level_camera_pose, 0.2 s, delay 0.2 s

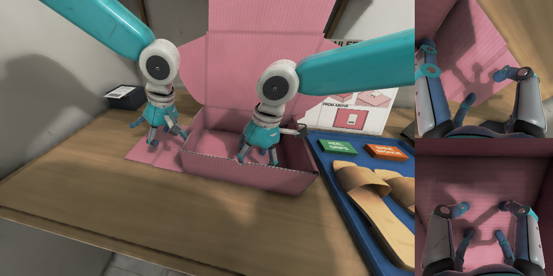R 132 305 263, 0 100 0, -84 0 -54, 66, tips 0 -40 123, 41 0 123, 0 39 123, -39 0 123. L -139 274 314, -24 97 6, -23 0 -97, 43, tips 0 28 111, 93 0 111, 0 -28 111, -92 0 112. Base. Head 12 41. Camera 320, 0 66 75, 100 0 0
R533576316500600500416500446066t500500500i500500500m500500500r500500500 L465568329476597506477500403043t500500500i500500500m500500500r500500500 B500500500 E500500

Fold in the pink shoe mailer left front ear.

R533580315500600500416500446069t500501500i494500501m500503501r492500502 L478569320477597506477500403043i502500499r496500497
